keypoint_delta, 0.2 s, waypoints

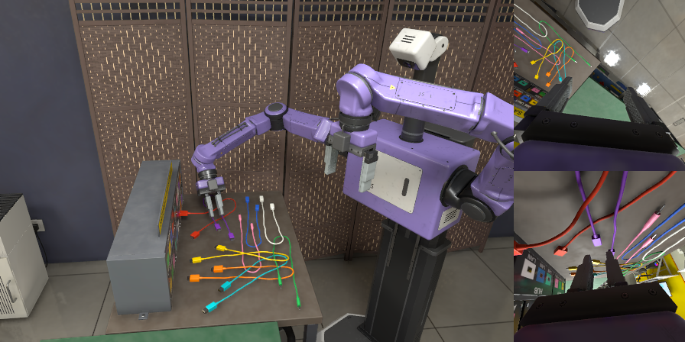R -134 761 1149, 24 79 -56, 92 0 39, 26. L 214 411 778, 0 100 0, 59 0 -81, 94. Camera 821, 1 46 89, 100 -1 0

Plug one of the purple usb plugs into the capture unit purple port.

R501520500498500501498500500 L501499500500501501499501500
